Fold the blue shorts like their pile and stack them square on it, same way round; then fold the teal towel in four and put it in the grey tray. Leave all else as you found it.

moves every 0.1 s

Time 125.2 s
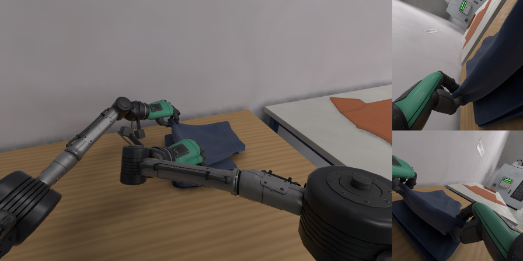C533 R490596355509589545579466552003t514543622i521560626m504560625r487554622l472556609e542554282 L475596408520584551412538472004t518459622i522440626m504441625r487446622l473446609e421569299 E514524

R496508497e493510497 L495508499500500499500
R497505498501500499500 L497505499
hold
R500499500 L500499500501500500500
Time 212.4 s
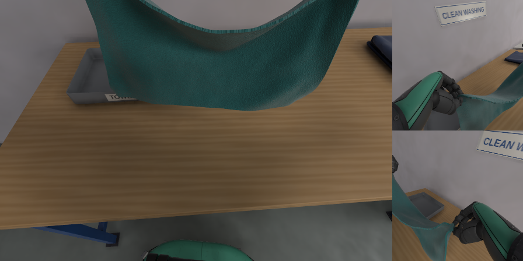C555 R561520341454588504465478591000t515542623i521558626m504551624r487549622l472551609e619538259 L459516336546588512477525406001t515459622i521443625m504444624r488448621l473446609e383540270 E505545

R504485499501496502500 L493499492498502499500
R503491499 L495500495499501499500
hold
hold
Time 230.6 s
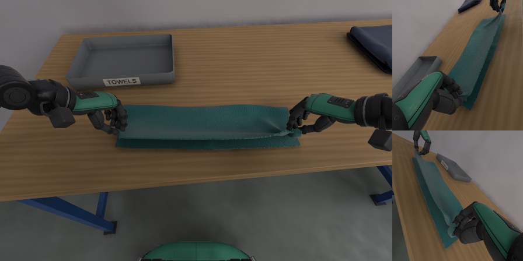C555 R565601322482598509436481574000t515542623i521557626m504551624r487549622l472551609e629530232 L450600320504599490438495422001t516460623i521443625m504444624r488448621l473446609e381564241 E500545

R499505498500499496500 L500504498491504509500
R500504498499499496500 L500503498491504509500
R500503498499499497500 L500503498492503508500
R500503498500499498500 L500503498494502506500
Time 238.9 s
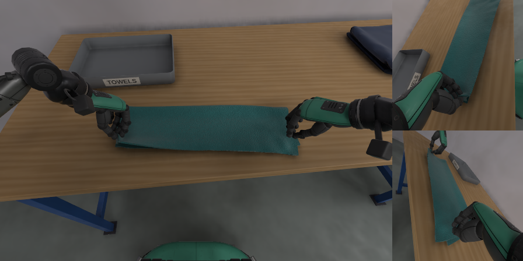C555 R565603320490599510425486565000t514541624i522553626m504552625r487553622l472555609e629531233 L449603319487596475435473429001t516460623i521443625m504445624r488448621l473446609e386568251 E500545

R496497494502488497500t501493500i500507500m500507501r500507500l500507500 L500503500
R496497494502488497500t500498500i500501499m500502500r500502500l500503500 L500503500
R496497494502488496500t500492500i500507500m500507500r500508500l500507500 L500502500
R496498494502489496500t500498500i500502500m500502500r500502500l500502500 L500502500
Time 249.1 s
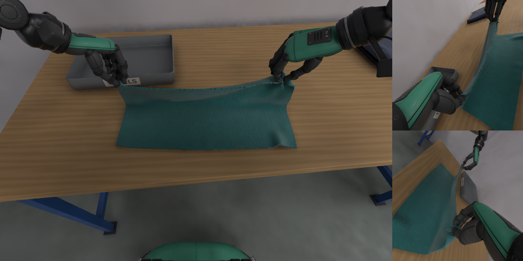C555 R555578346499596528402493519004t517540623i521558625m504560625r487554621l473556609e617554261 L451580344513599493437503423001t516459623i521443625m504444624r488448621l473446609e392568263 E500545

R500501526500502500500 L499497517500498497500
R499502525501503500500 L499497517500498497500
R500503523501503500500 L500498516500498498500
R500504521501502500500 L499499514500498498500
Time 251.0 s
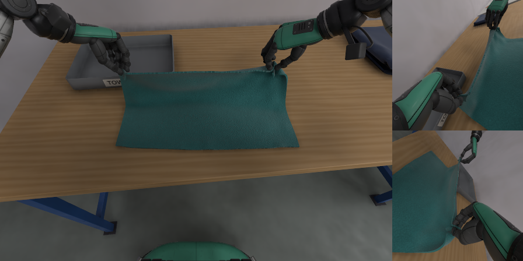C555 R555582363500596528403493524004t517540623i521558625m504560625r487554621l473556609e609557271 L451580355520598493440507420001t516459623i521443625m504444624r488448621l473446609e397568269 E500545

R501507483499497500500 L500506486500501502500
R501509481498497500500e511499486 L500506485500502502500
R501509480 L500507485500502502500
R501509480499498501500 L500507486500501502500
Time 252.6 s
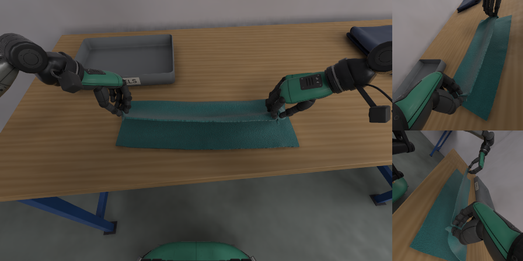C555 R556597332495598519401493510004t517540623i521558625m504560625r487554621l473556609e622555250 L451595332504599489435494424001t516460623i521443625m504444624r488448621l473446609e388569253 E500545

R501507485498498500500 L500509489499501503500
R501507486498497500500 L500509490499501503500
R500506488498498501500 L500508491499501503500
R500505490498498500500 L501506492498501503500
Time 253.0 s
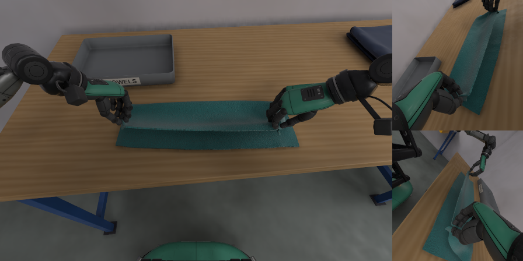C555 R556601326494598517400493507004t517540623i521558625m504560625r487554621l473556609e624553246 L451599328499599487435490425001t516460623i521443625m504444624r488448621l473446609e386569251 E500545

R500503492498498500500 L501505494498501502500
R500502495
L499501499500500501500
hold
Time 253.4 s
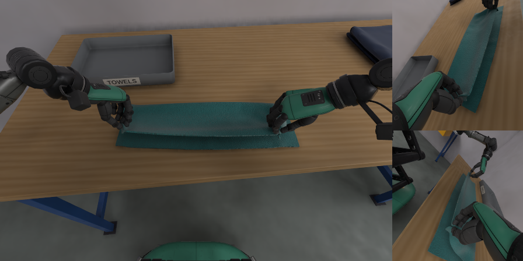C555 R556602323494599514400493505004t517540623i521558625m504560625r487554621l473556609e624552245 L451601326496599485434486426001t516460623i521443625m504444624r488448621l473446609e386569251 E500545

R501500500500499500500
hold
R500500500500500500500
hold
R500500497 L500500497
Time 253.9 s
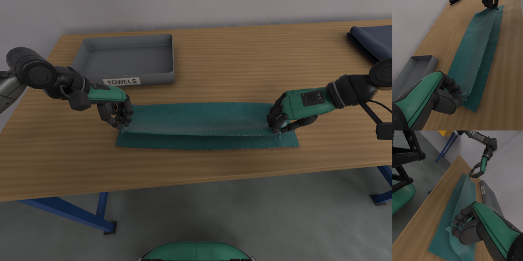C555 R556602323494599514400493505004t517540623i521558625m504560625r487554621l473556609e624552245 L451601326496599485434486426001t516460623i521443625m504444624r488448621l473446609e386569251 E500545

R500501494 L500501495
R501502493 L500502494500500501500
R501503492 L499503494500500502500
R500505492 L499505495
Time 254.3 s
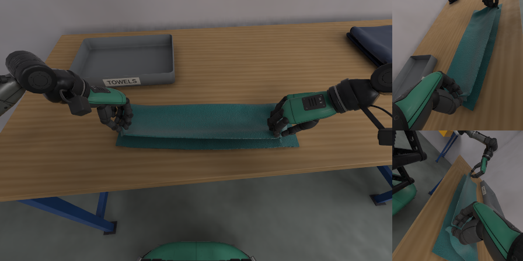C555 R557603321494599514400493505004t517540623i521558625m504560625r487554621l473556609e625550243 L451602323495599485434485426001t516460623i521443625m504444624r488448621l473446609e385568249 E500545

R500505494 L500505495499501502500
R500505495 L500505496
R500506496 L500505498500500502500
R500506497 L500505498
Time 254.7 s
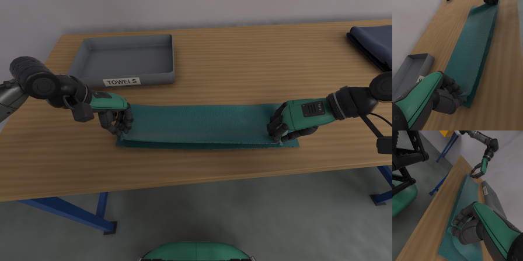C555 R557606318494599514400493505004t517540623i521558625m504560625r487554621l473556609e626549242 L450604322492599485434483426001t516460623i521443625m504444624r488448621l473446609e385568248 E500545

R501505498 L500504498
hold
hold
hold
L500500500
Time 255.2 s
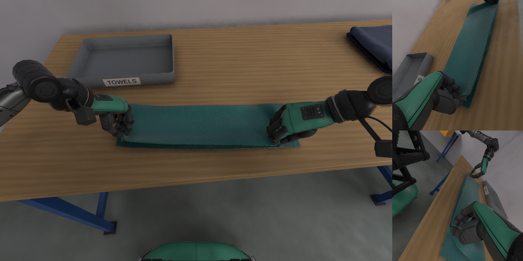C555 R557607318494599514400493505004t517540623i521558625m504560625r487554621l473556609e626549242 L450605321492598485435483426001t516460623i521443625m504444624r488448621l473446609e385569248 E500545

Rt499508497i500494498 L500500500501500500500t501492497i500507498
R502500500t499506498i500495499 L499500499502500499500
R504500499t499505499i500496499m500497499l500501500 L498500498503500499500t500494498i500505499m500501500r500499500l500499500
R504500499t498500499i500499499m500499499r500504500l500504500 L498501497504500498500t500498499i499502499m500499500r500496500l499496500
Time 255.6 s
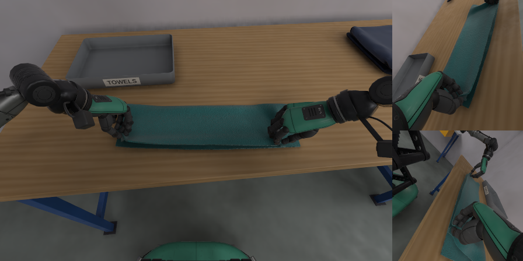C555 R558607318494599514400493505005t517539623i521558625m504560626r487554621l473556609e626549241 L450606321493599488435486426002t516460623i522443625m504445624r488447621l473445609e384568246 E500545

R504500500t498493501i500504500m500503500r500509500l500506500 L498501497504500498500t499506501i499496500m500494501r500491500l499491500
R504500500t498489501i500507500m500505499r501510500l499510500 L498501498503500498500t499509501i500495500m500493501r500491500l500491500
R503499500t498491501i500505500m500503499l500507500 L498500498503500498500t499510501i500494500m500493501r500492500l500492500
R503499500t499490500i500508500m500507499r500509500l501509500 L499500497503500498500t500508501i500494501m500495501r500494500l500494500
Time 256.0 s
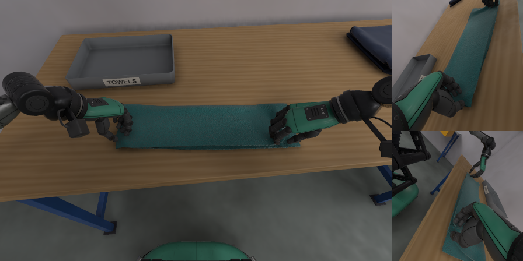C555 R559607318494599514400493505019t515530624i521564625m504565625r488564621l472565609e626548241 L450606320496600493434492425015t515468624i521438625m504438625r488438621l472436609e382566242 E500545

R503500499t500496500i500503500m500503500r500504500l501505500 L498501497504500498500m500496500r500495500l500495500
R503500499t500493500i500508500m500507500r500508500l500509500 L498501498504500498500t500504500i500496500m500495500r500495500l500495500
R504500500t500497500i500503500m500503500r500503500l500504500 L498501498503500498500t500504500i500496500m500496500r500495500l500496500
R504500500t500492500i500508500m500508500r500508500l500508500 L499501498503500498500t500505500i500495500m500495500r500495500l500495500
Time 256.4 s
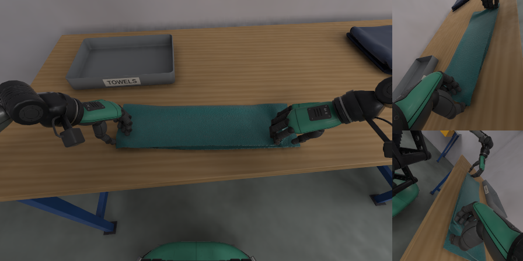C555 R561607318494599514400493505034t515523624i521571625m504571625r488572621l473574610e627547240 L449607320499600498434498425027t515474624i521432626m504432625r488431621l472429609e380563238 E500545

R503498500t500493500i500506500r500506500l500506500 L499499498
R501495500 L499495499501500499500
R500492500 L499492500
R500490500 L500491500
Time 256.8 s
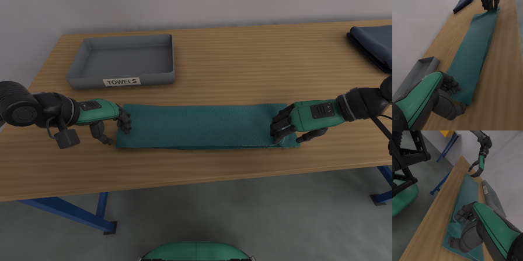C555 R561605318494599515400493505046t515517624i521577625m504577625r488577621l473579610e627546240 L448605319500600500434500425033t515477624i521429626m504429625r488429621l472427609e378561237 E500545

R500490500 L501490500
R500492499 L500491500
R500494499 L500494500
L500497500
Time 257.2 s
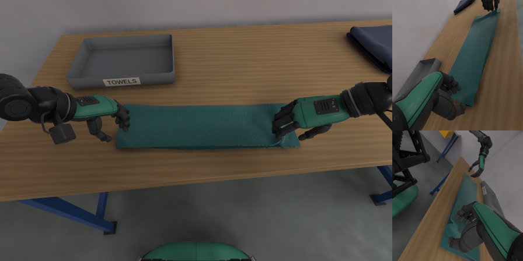C555 R561602318494599514400493505046t515516624i521577625m504577625r488577621l473579610e627545239 L449602319500600500434500425033t515477624i521429626m504429625r488429621l472427609e378560237 E500545

hold
hold
R499498500500500501500 L506498502500503500500t500501500i500499500m500499500r500499500l500499500
R499497500500500502500 L513497504500506500500t500502500i500498500m500498500r500498500l500498500
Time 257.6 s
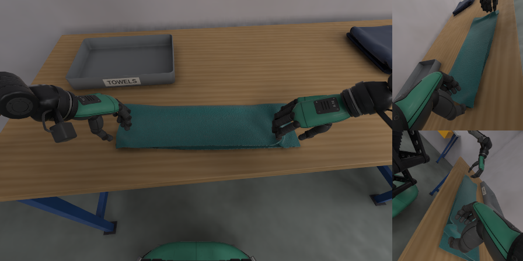C555 R561602318493599514400492505046t515516624i521577625m504577625r488577621l473579610e627545239 L450601320500600500433500426033t515477624i521429626m504429625r487428621l472426609e379561238 E500545

R499497500500499502500 L518496505500507500500t500503500i500498500m500497500r500497500l500497500
R499497500500499503500 L520496505501508500500t500502500m500498500r500498500l500498500
R498496500500500503500 L522496506501509500500t500503500i500497500m500497500r500497500l500497500
R498496500500500503500 L524496507500510499500i500498500m500498500r500499500l500498500
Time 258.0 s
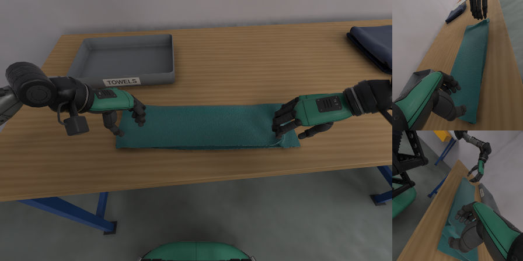C555 R560600318489598514401488504046t515516624i521577625m504577625r488577621l473579610e627544239 L459599322500600501423501436040t515480624i521426626m504425625r487425621l472423609e384568246 E500545

R497497500500499504500 L526497507500511499500t500504500i500496500m500496500r500496500l500496500
R498498500500499504500 L528498507500511500500t500502500i500499500m500499500r500498500l500499500
R498498500501500504500 L529499508500512500500t500505500i500495500m500496500r500495500l500496500
R498498500501500504500 L530499508500512499500t500502500i500498500m500499500r500499500l500499500
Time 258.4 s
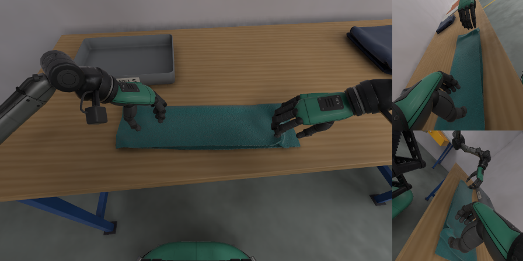C555 R559599318484598515402483504046t515516624i521577625m504577625r488577621l473579610e627544239 L470599325501600500414501448045t514483624i521423626m504423625r487422621l472420609e392574256 E500545

R498499499500499504500 L530500507501512499500t501506500i500494500m500494500r500495500l500494500
R498499500500499504500 L530501507501512499500t501502500i500499500m500498500r500499500l501498500
R498500500500499504500 L530502507500512499500t500506500i500495500m500494500r500494500l501497500
R497501500500500504500 L530503507500512499500t500502500i500498500m500498500r500498500
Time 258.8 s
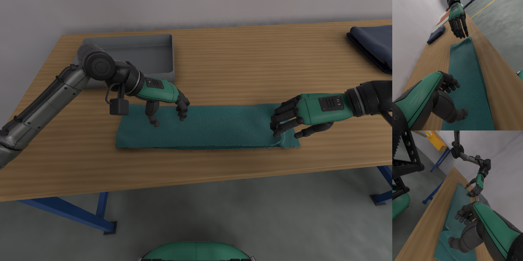C555 R558599318477596515403476502046t515516624i521577625m504577625r488577621l473579610e627545239 L485600329502600500406502467056t515489624i521418626m504417625r487417622l473416609e402577266 E500545

R497502499500500504500 L530504506501512499500t500506500i500494500m500494500r500494500l501497500
R498502499501499504500 L529505506501512500500t500502500i500498500m500498500r500498500l500497500
R498502500500499504500 L528506505501511500500t500505500i500495500m500495500r500495500l500497500
R498503500500500504500 L526506505500510499500t500503500i500498500m500498500r500497500l499496500
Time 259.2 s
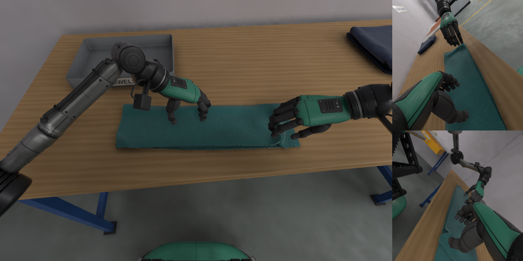C555 R557600318471595515404471502046t515516624i521577625m504577625r488577621l473579610e627546238 L497602331503600500401503484065t515493624i521413626m504413625r487413622l473412609e413578274 E500545

R498504499500500503500 L524506504500509499500t500505500i500495500m500496500r500495500l500496499
R499503499500499503500 L522506504501508499500t500503500r500497500l500496499
R499503500 L519506503501507499500t500503500i500496500m500496500r500497500l500497499
R499503500500500502500 L516505503500506500500t500502500
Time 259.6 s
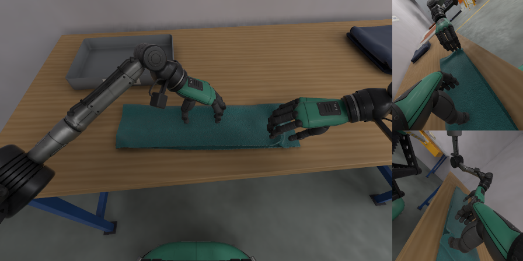C555 R556601318468593515406467501046t515516624i521577625m504577625r488577621l473579610e627547238 L505604333504600500400504495072t515497625i521409626m504410625r487409622l472407608e421578279 E500545

L509502502500504500500
hold
hold
hold
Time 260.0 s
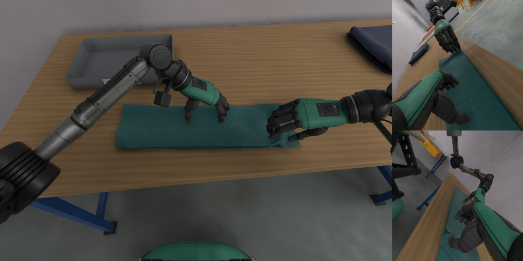C555 R556602318467593515406466501046t515516624i521577625m504577625r488577621l473579610e627547238 L508605333504600500400504499075t515498625i521408626m504408625r487408622l472407608e424578280 E500545

hold
R500502500 L500501500
R499504500 L500503500
R499505499 L501504499
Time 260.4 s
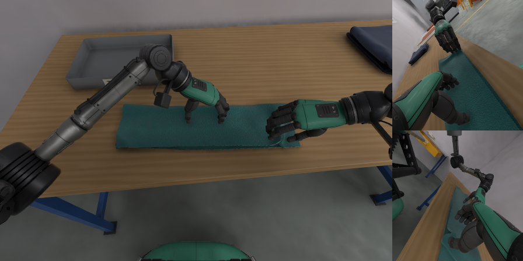C555 R556603317467593515406466501046t515516624i521577625m504577625r488577621l473579610e627548239 L508606333504600500400504499075t515498625i521408626m504408625r487408622l472407608e424578280 E500545

R500506500 L501504499
R500506500 L500505499500500501500
R499506500 L500505500
R500505500e500499502 L500504500
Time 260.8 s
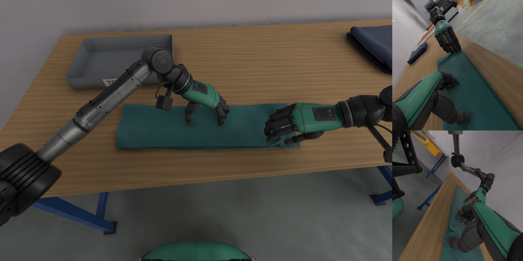C555 R555606317467593515406466501046t515516624i521577625m504577625r488577621l473579610e626549239 L508608333503600500400503499075t515498624i521408626m504408625r487408622l472407608e424579280 E500545

R500504500 L500503499
R500502500 L500503499i500500499
Lm501500500
hold
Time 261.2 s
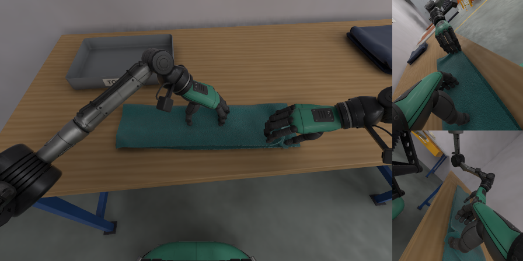C555 R556606317467593515406466501046t515516624i521577625m504577625r488577621l473579610e626549239 L508608333503600500400503499075t514498624i521408625m504408625r487408622l472407608e424579279 E500545

hold
R502500500 Lt501500500
R503500500
R505500501
R506500501
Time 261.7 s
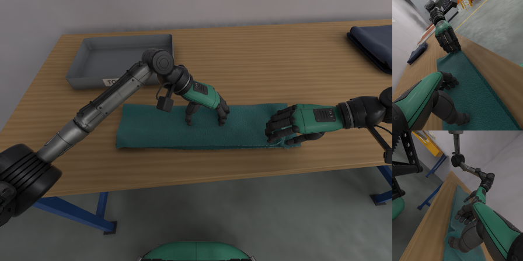C555 R557606317467593515406466501045t515517624i521577625m504577625r488577621l473579610e626549239 L508608333503600500400503499075t515498624i521408625m504408625r487408622l472407608e424579279 E500545

R506500500
R506500500
R507500500 Li500501501
R507500500
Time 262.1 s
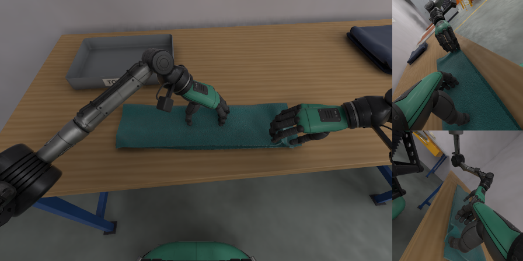C555 R559606318467593515406466501045t515517624i521577625m504577625r488577621l473579610e627547238 L508608333503600500400503499075t515498624i521408625m504408625r487408622l472407608e424579279 E500545

R507500501t501498500 Lt502500500
R506500501
R505500500 Lt502499500
R504500500
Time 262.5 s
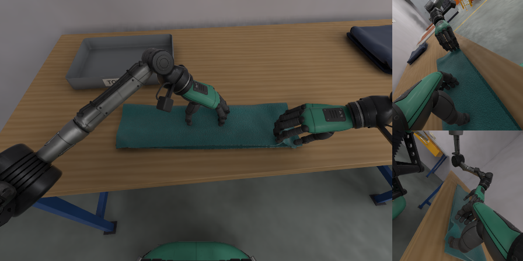C555 R562606318467593515406466501045t515517624i521577625m504577625r488577621l473579610e627547238 L508608333503600500400503499075t515498624i521409626m504408625r487408622l472407608e424579279 E500545

Rt500498501
Rt500497501
Li499500499
Lm499500500
R501500500
R502500500
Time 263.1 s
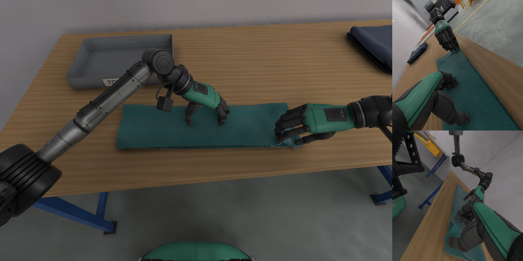C555 R563606318467593515406466501045t515517625i521577625m504577625r488577621l473579610e627547238 L508608333503600500400503499075t515498624i521408625m504408625r487408622l472407608e424579279 E500545

R503501501500500499500 Lm500499500
R504501501500500498500
R505500501500500498500 Li501500500
R505500500
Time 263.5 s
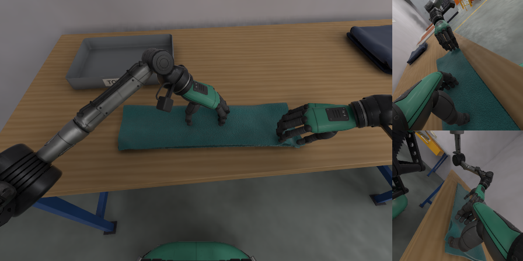C555 R564606318469594515405468501045t515517625i521577625m504577625r488577621l473579610e627546238 L508608333503600500400503499075t515498624i520408625m504408625r487408622l472407608e424579279 E500545

R504501500500500498500 Li501501501
R502501500499500496500t500500499
R500500501498501494500t500501499 Lt501499501
R499500501497502492500
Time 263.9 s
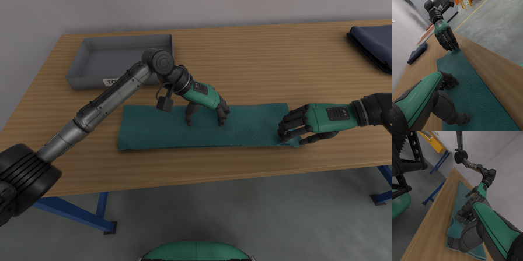C555 R566607318474596514404473502047t515516624i521577625m504577625r488577621l473579610e627546238 L508608333503600500400503499075t515498624i521408626m504408625r487408622l472407608e424579279 E500545

R500500501497501490500 Lm501500500
R500500501497501488500
R499501501497501488500 Lt501498500m500501500r500504500l500504501
R499501502497501489500 Lt500492500i500503500m500502500r500505500
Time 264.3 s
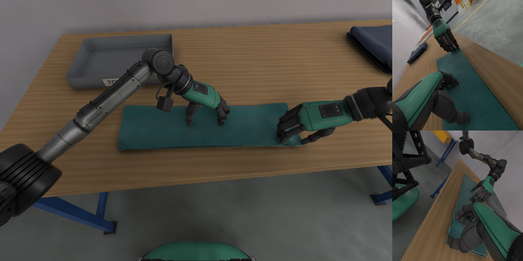C555 R566608318490599509401490504046t515516624i521577625m504577625r488577621l473579610e626547240 L508608333503600500400503499074t515498625i521409626m504408625r487409622l472408608e424579279 E500545

R500500502497501489500 Lt500487500i500506500m500504500
R500500501497501490500 Lt500487500m500504500
R499501500498501493500 Lt501491500i500505500m500504500r500503500l499500499
R500500500499501496500 Lt501496500i500504500m500504500r500505500l499502499
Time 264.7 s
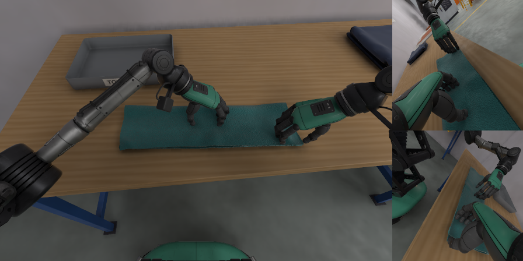C555 R566608319504600505400504506046t515516624i521577625m504577625r488577621l473579610e625550243 L508608333503600500400503499061t515489625i521413626m504412625r487413622l473415610e424579279 E500545

R500498500 L500502500m500505500r500506500l499503499
R501492501501503501500 Lt500499500r500505500
R501486501502506503500 Lt500500499l500501499
R503481501502508504500 Lr500502500l500501500
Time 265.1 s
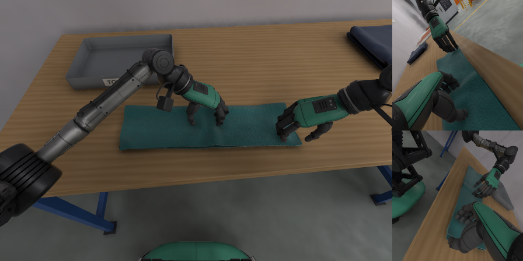C555 R567606319504600506401504509046t515516624i521577625m504577625r488577621l473579610e626547242 L508608333503600500400503499059t515489625i521415626m504415625r487419622l472418609e424579279 E500545

R505479503502510504500 Li500501500m500502500r500502500
R508481505502511504500 Lt500499500i500502500r500502500l500502500
R509484507502510505500 Lm500503500r500502500
R510487507502509504500
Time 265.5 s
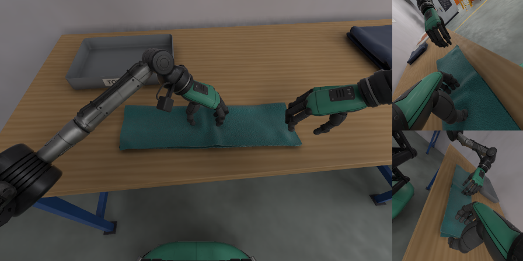C555 R570597321499600509403496526046t515516624i521577625m504577625r488577621l473579610e628540238 L508608333503600500400503499059t515490624i521416626m504416625r487422622l472420609e424579280 E500545

R510490507502508503500
R506495504 Lr500501500l500501500
R502499502500501501500
hold
